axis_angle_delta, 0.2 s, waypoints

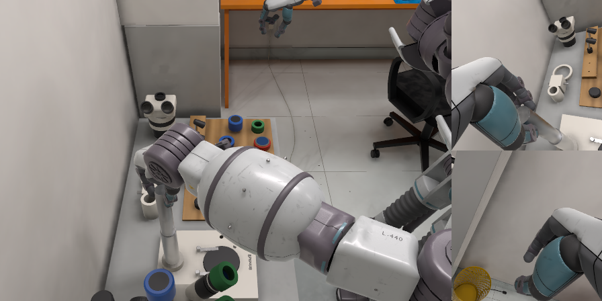R 442 -599 1055, 18 -3 -98, 97 -17 18, 15, tips 22 33 154, 23 83 155, 9 55 93. L 752 246 1151, 1 0 -100, -61 79 -1, 23, tips 22 -35 153, 34 -78 154, 9 -78 154. Base. Camera 618 868 1893, 0 -71 -70, -100 1 0

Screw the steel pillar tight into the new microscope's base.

right position: 0.0 -0.1 -0.2; rotation: 0.75 0.66 -0.02 0.1; gripper: 1.5; thumb: 0.0 0.0 0.0; index: 0.0 0.0 0.0; middle: 0.0 0.0 0.0
left position: 0.0 -0.2 0.1; rotation: -0.02 0.06 -1.00 9.8; gripper: 0.8; thumb: 0.2 -2.0 -0.6; index: -0.2 1.0 -0.3; middle: 0.0 1.0 -0.4
base: 0.0 0.0 0.0
